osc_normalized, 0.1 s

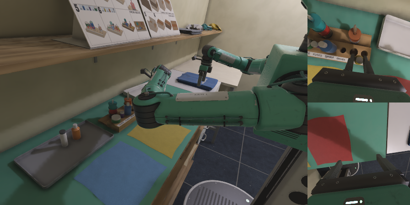R 446 -368 162, 0 0 -100, 0 -100 0, 110. L 683 -4 97, 50 0 -87, -1 -100 -1, 27. Base. Camera 237 743 546, 39 -79 -48, -86 -49 10

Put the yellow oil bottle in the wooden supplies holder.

[0.000, 0.000, 0.000, 0.000, 0.000, 0.000, -1.00, 0.028, -0.042, -0.006, 0.000, 0.000, 0.000, 0.60, 0.000, 0.000, 0.000]
